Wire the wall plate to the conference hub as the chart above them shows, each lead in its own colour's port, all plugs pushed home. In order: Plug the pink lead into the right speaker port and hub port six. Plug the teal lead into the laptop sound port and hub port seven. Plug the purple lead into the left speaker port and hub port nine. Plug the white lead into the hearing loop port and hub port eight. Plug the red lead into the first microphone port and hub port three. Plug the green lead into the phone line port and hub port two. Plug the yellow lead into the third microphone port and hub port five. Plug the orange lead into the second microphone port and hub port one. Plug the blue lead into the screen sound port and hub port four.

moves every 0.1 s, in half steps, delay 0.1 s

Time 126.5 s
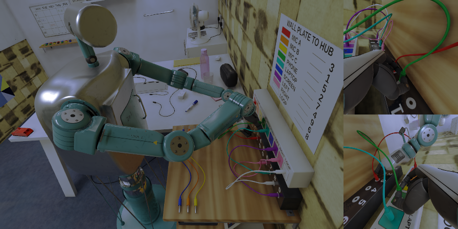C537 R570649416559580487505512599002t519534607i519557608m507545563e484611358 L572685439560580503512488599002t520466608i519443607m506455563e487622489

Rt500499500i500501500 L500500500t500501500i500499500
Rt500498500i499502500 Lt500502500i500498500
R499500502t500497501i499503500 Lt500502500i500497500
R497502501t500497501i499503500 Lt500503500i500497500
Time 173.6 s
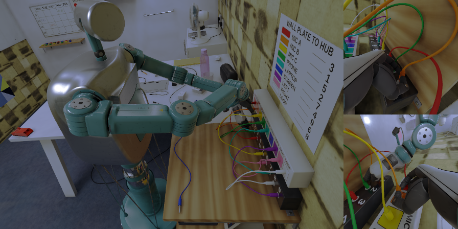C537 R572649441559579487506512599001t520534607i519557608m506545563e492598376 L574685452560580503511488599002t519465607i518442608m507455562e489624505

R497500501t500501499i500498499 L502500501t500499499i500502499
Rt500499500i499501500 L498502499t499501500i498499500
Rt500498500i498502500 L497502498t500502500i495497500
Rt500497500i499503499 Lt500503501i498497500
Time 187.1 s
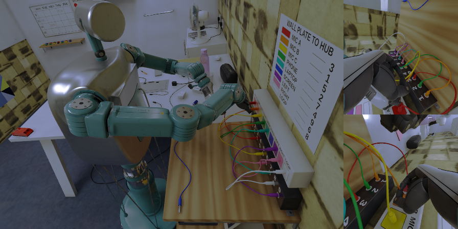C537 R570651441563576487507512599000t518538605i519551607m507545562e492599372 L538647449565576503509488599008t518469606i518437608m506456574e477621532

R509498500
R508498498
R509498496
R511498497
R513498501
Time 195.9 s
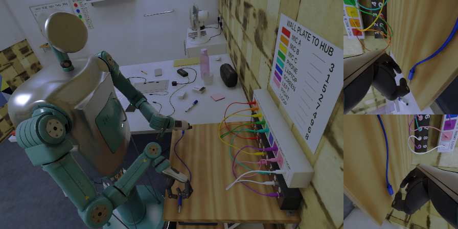C537 R477686357492574434600503491007t518531607i518563608m506543574e410650335 L486686464505574567401497510008t518469606i518437608m506456574e424649498

R500522500 L498522499
R499520502 L500520500
R499518502 L500518500
R500514500 L500514500
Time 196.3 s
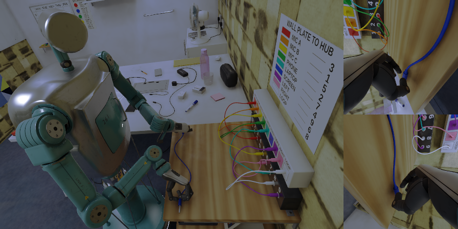C537 R477691357492575434600503491007t518531607i518563608m506543574e409650336 L486691464504575566401497510008t518469606i518437608m506456574e423650498

R500508500 L500508500
R500504500 L500506500
R500504500 L500504500
hold
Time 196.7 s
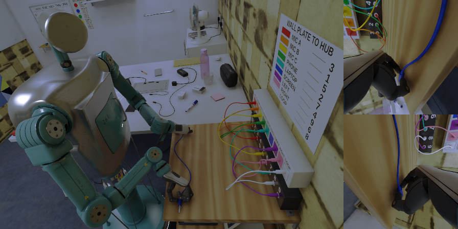C537 R477693357492575434600503491007t518531607i518563608m506543574e408651336 L486693464505575566401497510008t518469606i518437608m506456574e423650497

hold
Rt500503500i500496501 Lt500496500i500504500
Rt500504500 Lt500495500i500505500
Ri500495500
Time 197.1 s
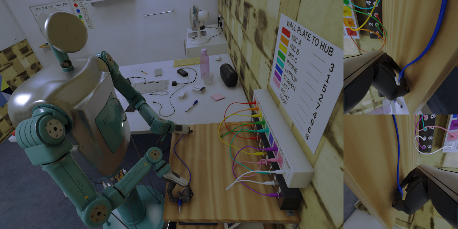C537 R477693357493575434600502491005t517532607i518562608m506543574e408651336 L486693464505575566401497510006t518468606i518438608m506456574e423650497

Rt500503500i501495500 Li501505500
Ri501494500 Lt500502500i500501500
Rt500500499i500498499 Lt501499498i501503498m500500498
Rt501503497i501495497m500500497 Lt501495496i501506496m500500497
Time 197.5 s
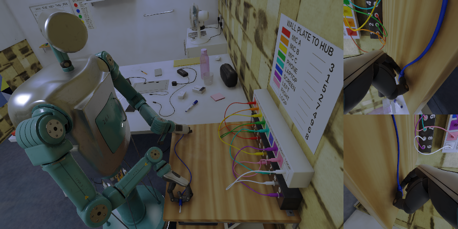C537 R477693357493575434600502491001t517535607i518559608m506543574e409651336 L486693464505575566401498510002t517466607i518441608m506456574e423650497

Rt501507495i501493495 Lt501493496i501507496m500500497
Rm500500497 Lt500493497i501508497m500500497
Rt501508496i502492496m500500497 Lm500500497
Rm500500497 Lm500500497
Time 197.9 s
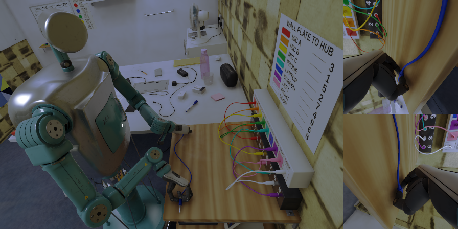C537 R477693357492575434600502491001t518535606i518559607m506544571e408651336 L486693464505575566401497510002t518466606i518442607m506456571e423650497

Rm500500497 Lt501492497m500500497
Rm500500497
R499500502499498502500 L499498502t501492496m500500497
R499482502m500500497 L499482502
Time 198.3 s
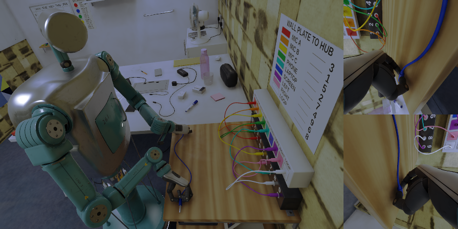C537 R477693357493575434600502491001t518535606i519559607m506544567e408651336 L486693464505575566401497510002t518465606i518442608m506456567e423650497

R500460504499492502500e510494487 L499462497500506500500t500494497i501506497m500500497
R499440513501478503500t501506497i500493497m500500497e510488474 L499442486500520500500t500497498i501504498m500500497
R502428526501464503500t501503499i500496499e511484467 L497430476501532503500i501503498m500499498
R510422535501454503500m500501498 L500430470501544503500
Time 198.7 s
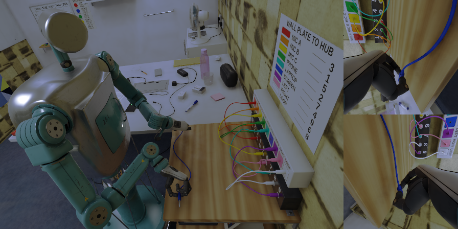C537 R477683359499575434600504503001t518535606i519558608m506544564e410649333 L486684462511575565402497520002t518466606i518442608m506456564e424649499

R523420540501448503500t500504498i500495498 L508432470501550503500t501496498i501504498
R535418540500448504500t500505497i500495497 L518430471500552504500t501495498i501505498e536470538
R542414539500450504500t500506497i501494497 L527426472500552504500t501494497i501506497
R548414538500454504500t501507496i502493496 L532426475501554503500t501493497i501507497
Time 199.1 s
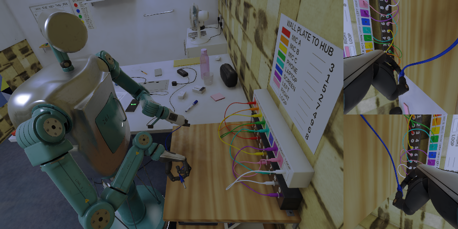C537 R484666368522575438592506539002t518534606i518558608m506545563e415645328 L489668455532575558416494554002t518466606i519442608m506455563e429644507

R549416539501454503500t501508496 L534430476503554504500t501492496i501508496
R553424541501450503500i501492496 L536438476503552504500
R556434540500446504500t501509496 L535450478501552503500t500491496
R557448538498446503500 L534462480501552503500
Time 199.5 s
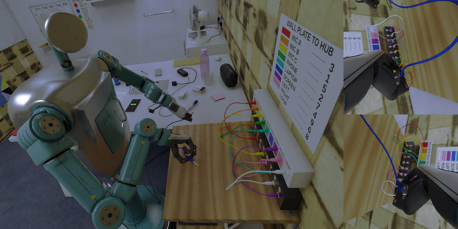C537 R495649377541576449571509570002t518534606i519558608m506545563e428638326 L497654449550575543443492582002t518466606i519442608m506455563e438636513

R554460539498446503500 L534474480503552504500
R552474538498444503500 L534484480503554504500
R551482535501446503500 L533488482501552503500
R549490532501450503500 L529492484501548503500
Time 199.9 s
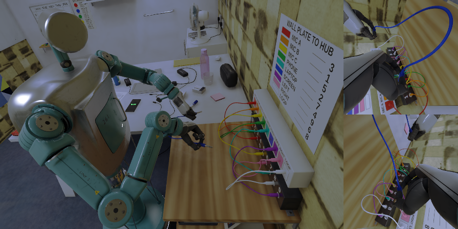C537 R508641386556576467538512592002t518534606i518558608m506545563e438629324 L505649444561576522479489597002t517466606i519442608m506455563e444626520

R542496528499454502500 L526498487502542501500
R530500521499466502500 L520500488502532501500
R519500515500478500500 L513500493502520501500m500500499
Rt501508496 L505500496500510500500t501495498i501506497
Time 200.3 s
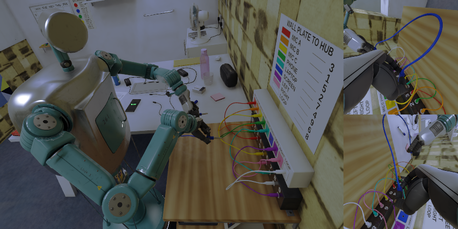C537 R515640391562577483512513599002t518534606i518558608m506545563e443623324 L510648441564576507504488599002t517466606i519442608m506455563e448620522

R502500501500496500500t500506498i501494497 Lt501497499i500504498
Rt500504499i501496498 Lm500500501
hold
hold
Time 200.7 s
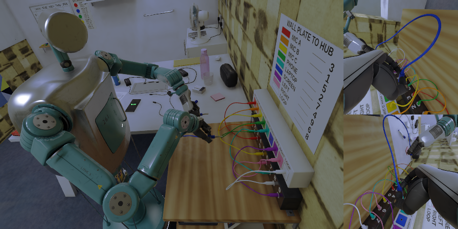C537 R516640393563577486506512599002t518534606i518558608m506545563e444623325 L510648440565576504509488599002t518466606i518442608m506455562e448619522

hold
B503500500
B514500500
L502500501 B529499500
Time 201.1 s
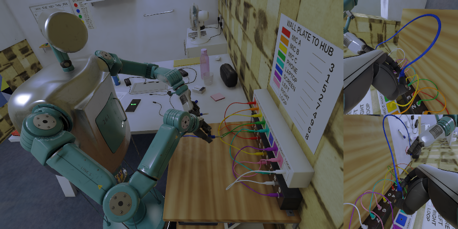C537 R517640392563577486507512599002t518534607i519558608m506545563e445623325 L511648440565576504509488599002t518466606i518442608m506455563e449619522

B543499501
B548498501
B545498501
B533499500
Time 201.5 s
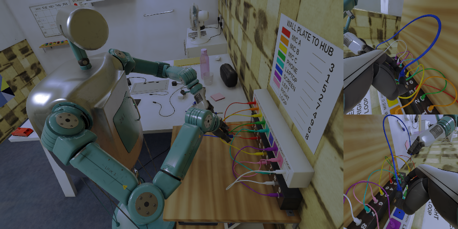C537 R536640390562577486506513599002t518534607i519558608m506545563e461623323 L530649438565576504509488599002t518466606i518442608m506455563e465619521

B517500500
hold
hold
hold
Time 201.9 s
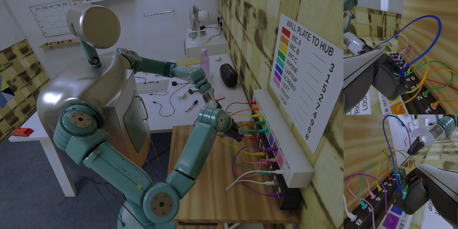C537 R543640390562577486506512599002t518534607i519558608m506545563e471623322 L536648438565576504509488599002t518466606i518442608m506455563e474619520

hold
hold
hold
R500500500 L500502500
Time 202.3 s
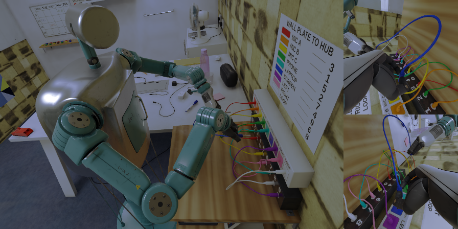C537 R542640390562577486506512599002t518534607i519558608m506545563e470623322 L536648438565576504509488599002t518466606i518442608m506455563e474619520

R506502501 L510514499
R511506501 L521528496
R517510503 L532546492
R523512504 L541560488
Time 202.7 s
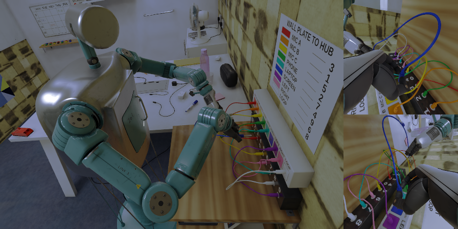C537 R544641390562577486506513599002t518534607i519558608m506545563e470623322 L539652437565576504508488599002t518466606i518442608m506455563e474620519

R530514503 L547568485t500496498i501505497
R535516503501500498500 L549570482t500495498
R537518503 L547570473500502500500t500493497i501506497
R537518503 L544566465i501507497m500500499
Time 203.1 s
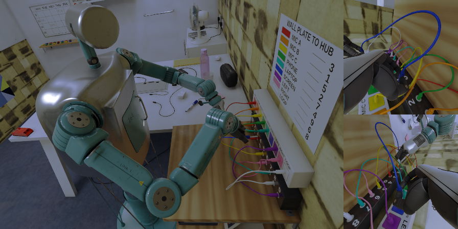C537 R549644391563577486507512599002t518534607i519558608m506545563e472622325 L548665434564576504509488599002t518466606i518442608m506455563e476624511

R537518503 L539560451t501492496i502508496
R535518503 L533552441t501491496
R529514502 L532546438i502509495
R523510499 L536538444
